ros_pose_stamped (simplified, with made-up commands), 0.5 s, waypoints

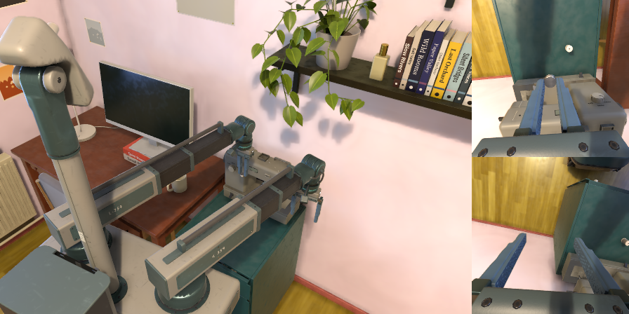R 589 -357 330, 0 0 -100, 0 100 0, 80. L 714 -43 330, -1 0 -100, 14 99 0, 19. Camera -418 -552 1361, 72 34 -61, 44 -90 1
right_pose: {position: {x: 0.5888, y: -0.3567, z: 0.3303}, orientation: {x: 0.000, y: -1.000, z: 0.000, w: 0.001}}
right_gripper: {position: 0.0800}
left_pose: {position: {x: 0.7137, y: -0.0428, z: 0.3303}, orientation: {x: -0.070, y: -0.998, z: 0.000, w: 0.003}}
left_gripper: {position: 0.0187}

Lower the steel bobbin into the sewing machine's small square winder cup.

right_pose: {position: {x: 0.5888, y: -0.3567, z: 0.3305}, orientation: {x: 0.000, y: -1.000, z: 0.000, w: 0.001}}
left_pose: {position: {x: 0.8558, y: 0.0406, z: 0.3300}, orientation: {x: -0.070, y: -0.998, z: -0.001, w: -0.001}}
left_gripper: {position: 0.0126}
